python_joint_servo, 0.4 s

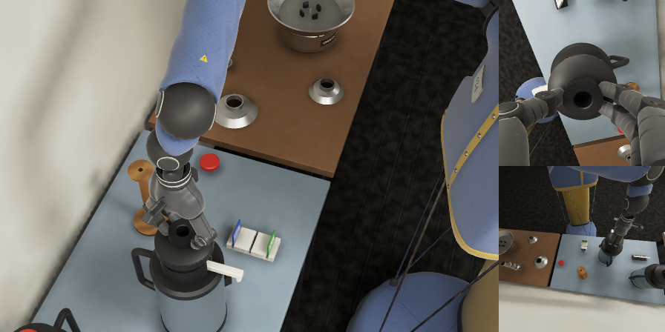R joints 112 1 -109 95 -69 21 -142, 697 192 362, 0 0 -100, 83 -56 0, 45, tips 0 -34 176, 15 32 177, -15 34 177. Torso joints 756. Base. Camera 515 873 1500, 5 -60 -80, -100 -8 0
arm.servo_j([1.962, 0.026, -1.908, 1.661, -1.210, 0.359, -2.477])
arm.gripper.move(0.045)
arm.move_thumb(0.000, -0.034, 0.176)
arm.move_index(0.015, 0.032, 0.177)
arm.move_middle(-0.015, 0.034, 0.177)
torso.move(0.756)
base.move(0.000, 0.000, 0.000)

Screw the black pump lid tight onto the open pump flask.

arm.servo_j([1.961, 0.015, -1.910, 1.651, -1.208, 0.355, -2.484])
arm.gripper.move(0.030)
arm.move_thumb(0.000, 0.003, 0.161)
arm.move_index(0.015, 0.006, 0.169)
arm.move_middle(-0.015, 0.003, 0.168)
base.move(0.000, 0.000, 0.001)
